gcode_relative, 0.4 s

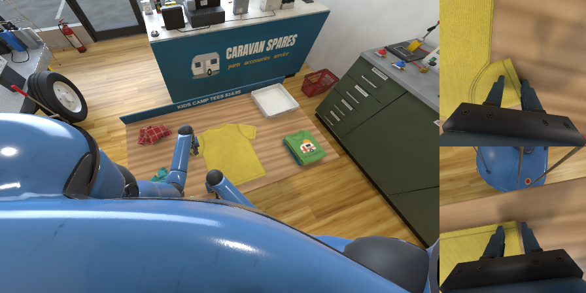R 258 85 18, 0 1 -100, -56 83 1, 36. L 453 292 17, 0 0 -100, -56 83 0, 36. Base. Head 15 62. Camera 93 17 868, 45 12 -88, 26 -97 0

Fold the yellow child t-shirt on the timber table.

T1 G91 G1 X0.0 Y0.3 Z-6.2
T2 G91 G1 X0.3 Y0.2 Z-5.2
